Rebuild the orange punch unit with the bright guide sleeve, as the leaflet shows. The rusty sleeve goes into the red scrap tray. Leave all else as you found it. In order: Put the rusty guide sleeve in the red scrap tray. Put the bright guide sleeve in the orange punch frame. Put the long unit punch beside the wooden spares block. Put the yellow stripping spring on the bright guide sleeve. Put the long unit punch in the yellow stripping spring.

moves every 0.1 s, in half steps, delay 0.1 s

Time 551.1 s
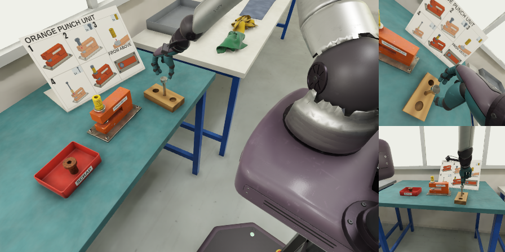C547 R481637450500600500419500558039t515520624i524573625m507574626r490540566l479539559e558521406

hold
hold
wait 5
R502510498t500502500i500499500m500498499
R502522498t501507499i500496499m500496498r500500499l500500499
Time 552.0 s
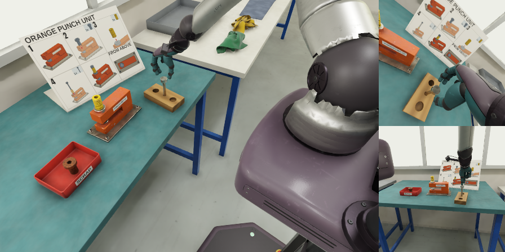C547 R480637450500600500419500558039t515520624i524573625m507574626r490540566l479539559e557521406

R502532498t500504500i500495500m500495500r500500501l500500501
R502532500t500504500i500495500
R502522500t500502501m500497501r500500501l501500501
Rt500503500i500495500m500495500
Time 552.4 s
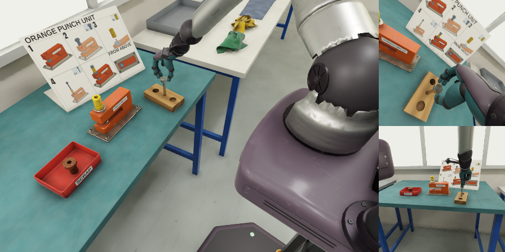C547 R481642450500600500419500558029t515525624i524568625m507569625r490540567l478539560e553523406

Rt500503500i500495500m500495500
Rt500504500i500495500m500495500
Rt500499500i500501500m500495500
Ri500501500m500495500
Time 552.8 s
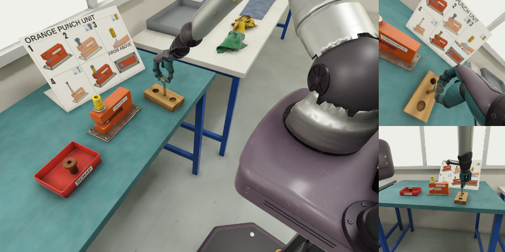C547 R481643450500600500419500558023t515526625i524565626m507564625r490540567l479539560e552523406

Rt500502500i500498500m500499500
Rt501510498i499494499m499498498r500500498l500500499
Rt501516496i499491498m499495497r500500497l500500497
Rt501514496r500500497
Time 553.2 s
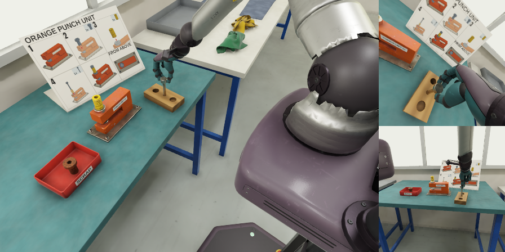C547 R481643450500600500419500558020t515528624i524565626m506560625r490540566l479539559e552523406

R500490496t501508498i499493498m500498500r500500497l501500497e522506504
R500470496t501510498i498492498m500499500r500500497l501501497e547506507
R500446496t502512497i498491497m500498499r500500497
R498420496r500500497l500500498
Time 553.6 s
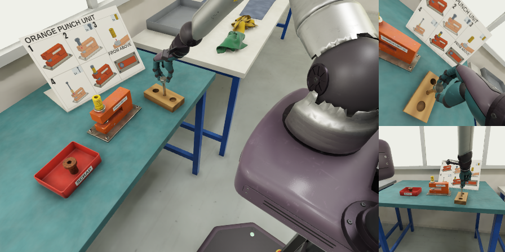C547 R480641450500600500419500558018t514529624i524565626m506559624r490540562l479540555e557523407

R486402484500498500500t502513497i499490497m500497499r500500497l500500498
R466396466t502515496i498489497m500496499l500500498
R439400447500494500500t502517495m500496498r500501498l500501498
R417416429500492500500i498488496m500495498r500501498
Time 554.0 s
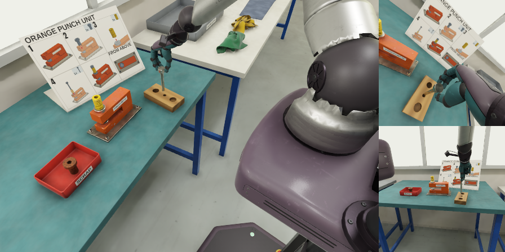C547 R478626448500600500418500558018t515529624i524565626m506559624r490540559l479540553e563516404

R403430417500492500500l500501499e437448469
R397438412500492500500r500501499l500501499e427454468
R397442412500492500500e427460468
R397442410500492500500
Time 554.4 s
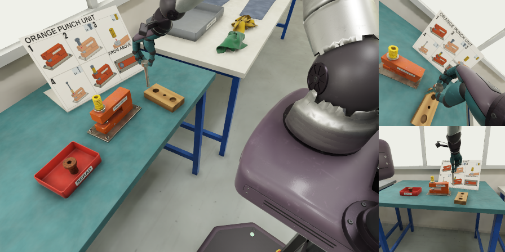C547 R462615435500600500416500554017t514529624i524564626m506559624r490541557l478541551e552508399

R397442410500490500500t503517495r499501499
R395442410500490500500
R397444412500490500500
R399448414500490500500m500496498r500502499
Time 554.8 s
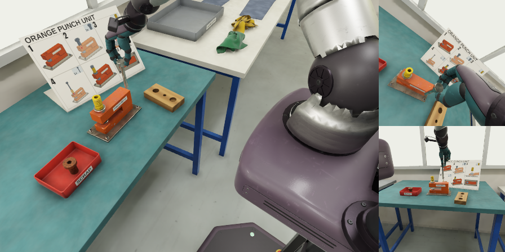C547 R445606421500600500413500550017t515529624i525565626m506559624r490542556l478542551e542505395

R410458422500492500500
R427472436
R449492454
R473512475
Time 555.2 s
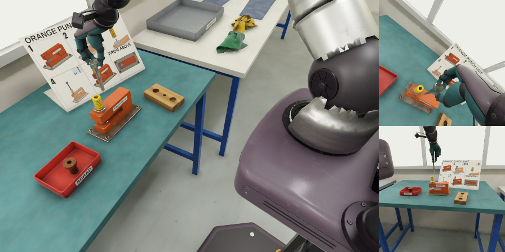C547 R431600409501600500411501546017t515529624i525565626m506559624r490543556l478542551e534505392

R491522489
R500518498
hold
hold
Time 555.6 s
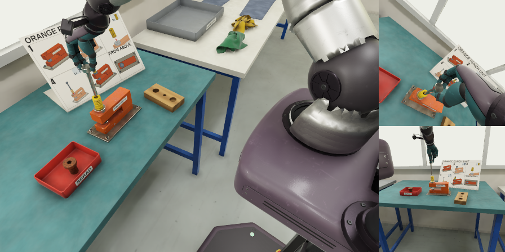C547 R429603407500600500411500546017t515529624i525565626m506559624r490543556l478542551e531507392

R502500498
hold
hold
hold
hold
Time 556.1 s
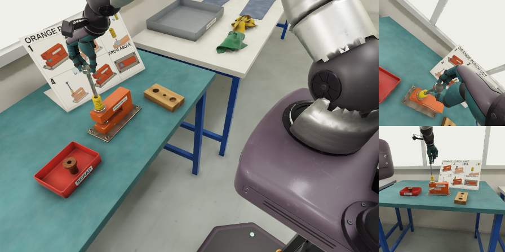C547 R428604407500600500411500546017t515529624i525565626m506559624r490543556l478542551e531507392

hold
R504496500
hold
hold
R504498500
Rt504517495i497487496
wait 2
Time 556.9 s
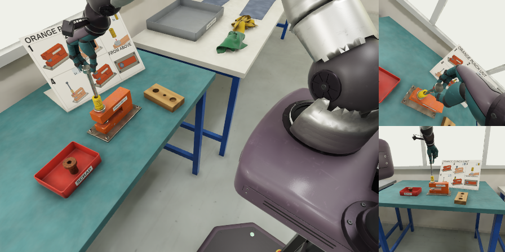C547 R429604407500600500411500546017t515529624i524565626m506558624r490543556l478542551e531507392

hold
hold
hold
R502498500
R500502502496500504500
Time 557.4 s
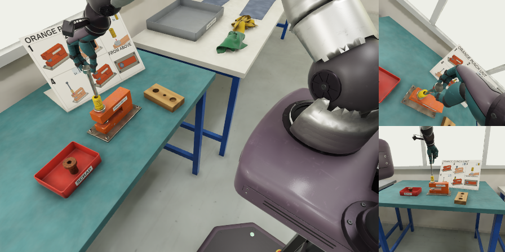C547 R429604407500600500411500546017t516529624i524565626m506558624r490543556l478542551e531507392

R500506504t501517495m500497499e499510506
R500510504
R502512502
R502512498
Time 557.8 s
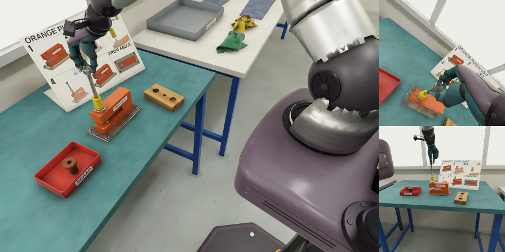C547 R428605408499600498411500546017t515529624i524565626m506559624r490543556l478542551e531508392

R502512498
R502512498
R502514498
R502514498
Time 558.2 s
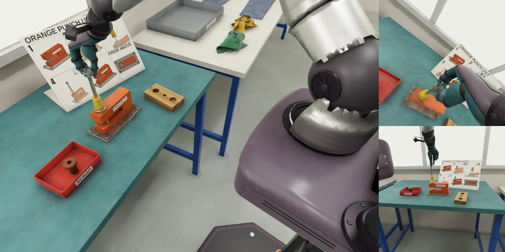C547 R428608408499600498411500546017t515529624i524565626m506559624r490543556l478542551e530509393

R502514498
R504512500
R504512500
R504512500
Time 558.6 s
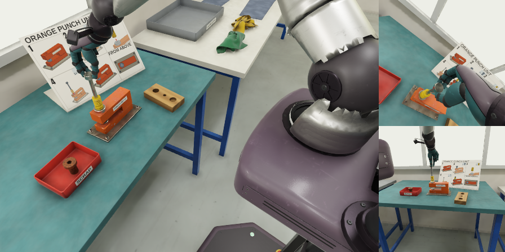C547 R428610408499600498411500546017t515529624i524565626m506559624r490543556l478542551e529510393

R502514498
R502514498
R502514498
R502512498
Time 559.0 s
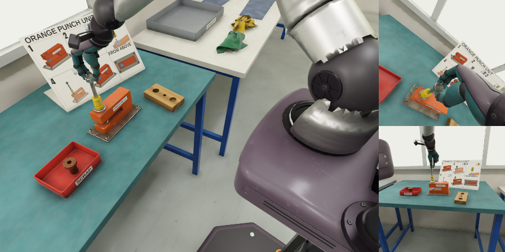C547 R428613408499600498411500546017t515529624i524565626m506559624r490543556l478542551e528511393

R502512498
R502512498
R502512500
R502514500
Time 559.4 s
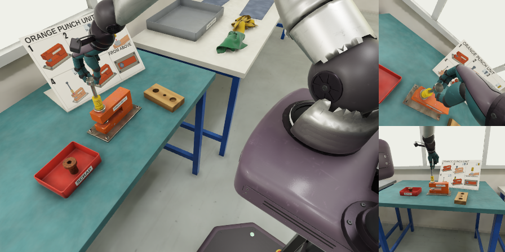C547 R428615408499600498411500546017t515529624i524565626m506559624r490543556l478542551e527512393

R502514500
R504514498
R504512498
R502512498
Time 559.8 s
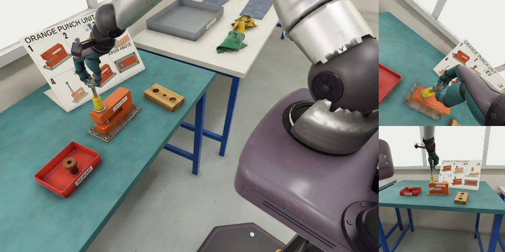C547 R428618408499600498411500546017t515529624i524565626m506559624r490543556l478542551e526513393

R502512498
R502514498
R502514498
R502514498
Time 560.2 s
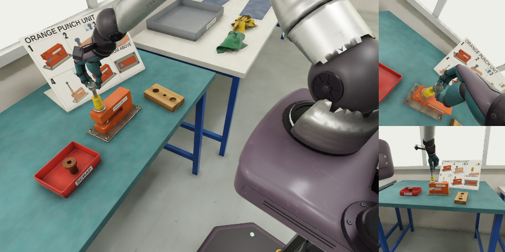C547 R428620408499600498411500546017t515529624i524565626m506559624r490543556l478542551e525514393

R502512498
R502512498
R502512500
R504514500
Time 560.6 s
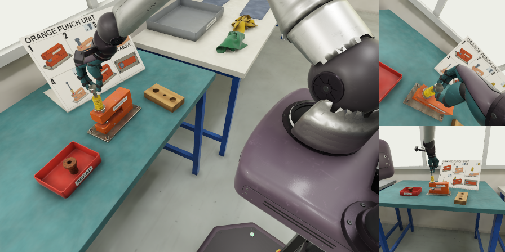C547 R428623408499600498411500546017t515529624i524565626m506559624r490543556l478542551e524515393

R504514500
R504514498
R502512498
R502512498
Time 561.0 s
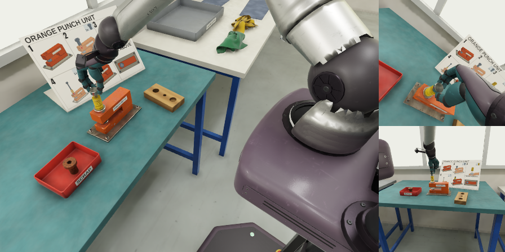C547 R428625408499600498411500546018t515529624i524565626m506559624r490543556l478542551e523517393

R502512498
R502514498
R502514498
R502514498
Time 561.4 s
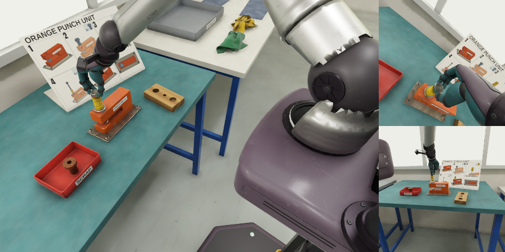C547 R428628408499600498411500546018t515529624i524565626m506559624r490543556l478542551e522518393

hold
hold
hold
Rt501517495m500498500
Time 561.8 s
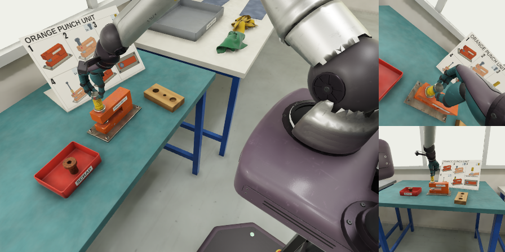C547 R428629408499600498411500546018t515529624i524565626m506559624r490543556l478542551e521519393

hold
hold
R504498500500498500500t501508498i499493498m500498499
Rt501500500i500499500m500500499
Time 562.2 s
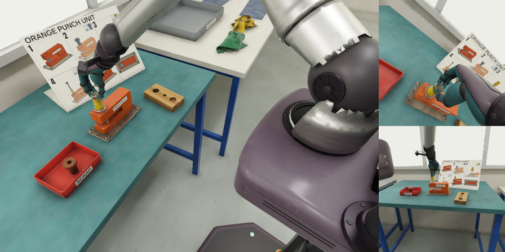C547 R428629408499600498411500546018t514529624i524565626m506559625r490543556l478542551e521519393

Rt501498500i500502500m500502500
R502498498500498500500t501496500i500504500m500504500
Rt500491500i500510500m500514501r500499502l500499501
Rt500491500i500509499r500496504l501497503
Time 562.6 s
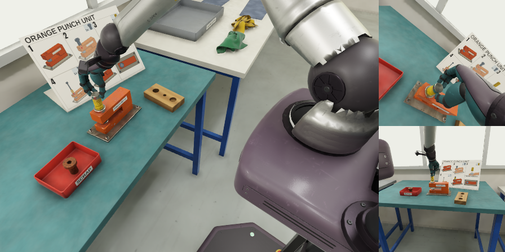C547 R428629408499600498411500545028t515524624i524570626m506565625r490543556l478541551e522519394

Rt500495500i500505499r500499505l501498505
Ri500500499r500499503
Ri500499500r500501505l500500502
Rl500500502
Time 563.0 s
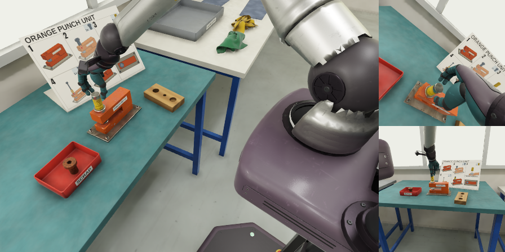C547 R428629408499600498411500545040t515519624i524574625m506574625r490541561l479539556e522519394

R502490500t500490500i500510500m500510500
R502476500i500510500r500500502l500500502
R506452497
R513428491r500499501l501500502
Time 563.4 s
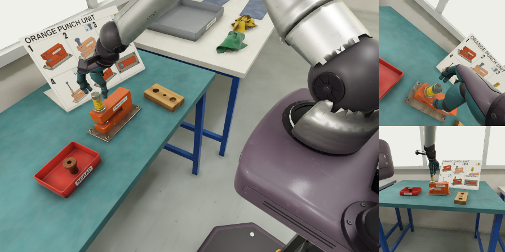C547 R428626408499600498411500545058t514510624i524584625m506583626r490541565l478539558e523517394

R528416481r500499501
R552414469e545418473
R569428457502500498500e545410461
R580444452
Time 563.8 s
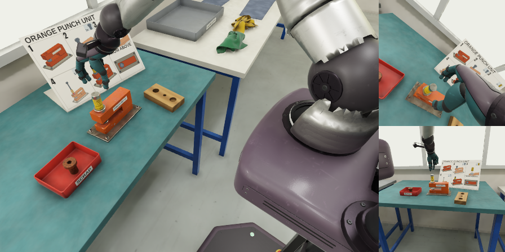C547 R434613404499600498411500545060t514509624i524584625m506584625r490540566l479539559e530505390

R573464456
R558476464502500498500
R539486476
hold
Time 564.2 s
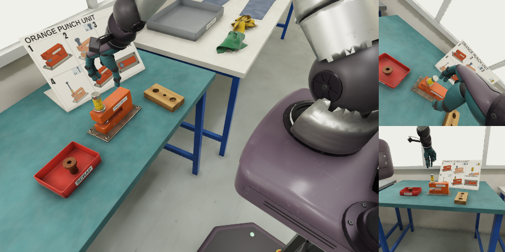C547 R444608398500600500411500545060t514509624i524584625m506584625r490540566l479539559e535495384

hold
hold
R504500498
hold
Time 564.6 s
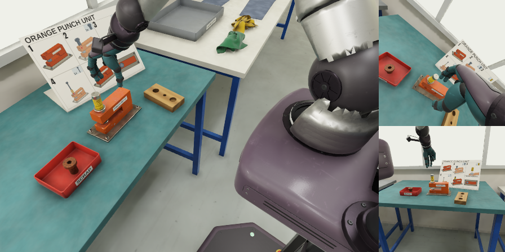C547 R445608397500600500411500545060t514509624i524584625m506584625r490540566l479539559e535495383

hold
hold
hold
hold
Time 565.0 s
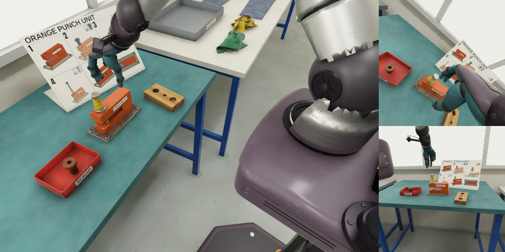C547 R446608397500600500411500545060t514509624i524584625m506584625r490540566l479539559e535495383

hold
hold
hold
hold
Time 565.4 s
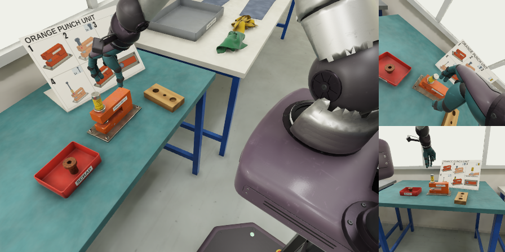C547 R446608397500600500411500545060t514509624i524584625m506584625r490540566l479539559e535495383

done
